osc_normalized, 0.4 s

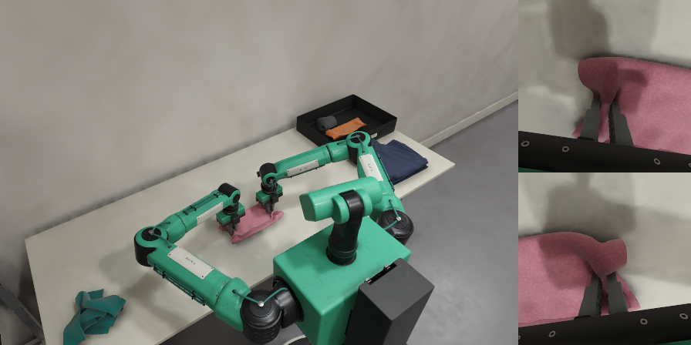R 580 -127 872, -1 0 -100, 4 -100 0, 9. L 576 65 872, 1 0 -100, 4 -100 0, 12. Base. Camera -335 492 2039, 64 -40 -65, -55 -83 -3

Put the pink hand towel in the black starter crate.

[0.007, -0.002, 0.084, 0.000, 0.000, 0.000, 1.00, 0.009, -0.002, 0.084, 0.000, 0.000, 0.000, 0.87, 0.000, 0.000, 0.000]
